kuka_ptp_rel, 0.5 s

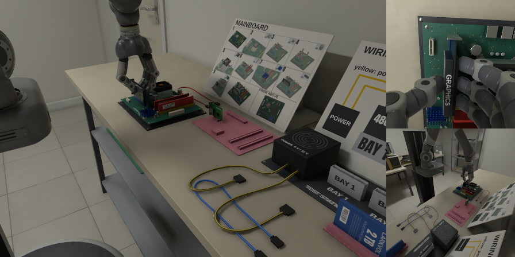R joints -46 20 -25 124 2 42 0, 468 176 81, 5 1 -100, 100 2 5, 12, tips 0 -19 175, 30 16 178, 0 16 178, -30 17 178. Torso joints 701. Camera 143 -760 434, 44 76 -47, 86 -51 -2

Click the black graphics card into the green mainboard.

PTP_REL {A1 0.02, A2 0.05, A3 0.01, A4 -0.03, A5 0.02, A6 0.00, A7 -0.02}
GRIP(32.1)
SET_thumb({thumb_x 0.0, thumb_y -14.1, thumb_z 1.6})
SET_index({index_x 0.0, index_y 12.6, index_z 0.9})
SET_middle({middle_x 0.0, middle_y 12.6, middle_z 0.8})
SET_ring({ring_x 0.0, ring_y 12.1, ring_z 0.9})
